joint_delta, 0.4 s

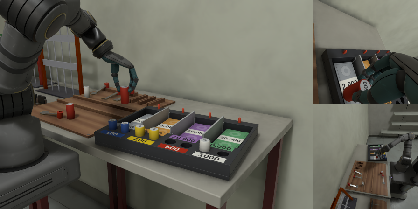R joints 102 49 123 136 -77 82 97, 376 -69 122, 1 0 -100, 65 -76 0, 19, tips 11 26 106, 19 57 107, 2 59 107. Torso joints 441. Base. Camera -235 -670 324, 76 59 -29, 61 -79 -1

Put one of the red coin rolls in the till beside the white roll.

R674657482490421463235486t501512497i499495499m501494498 B500500500
